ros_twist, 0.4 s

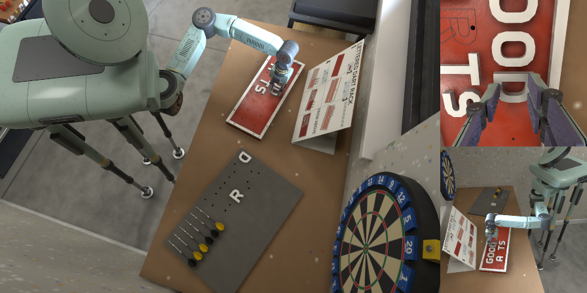R 724 93 52, 0 0 -100, 79 -61 0, 34. Base. Camera 406 -584 1096, 2 37 -93, 99 -11 -3

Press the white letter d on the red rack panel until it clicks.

twist: {linear: {x: 0.000, y: 0.000, z: -0.021}, angular: {x: 0.00, y: 0.00, z: 0.00}}
gripper: {position: 0.034}
cmd_vel: {linear: {x: 0.000, y: 0.000}, angular: {z: 0.000}}
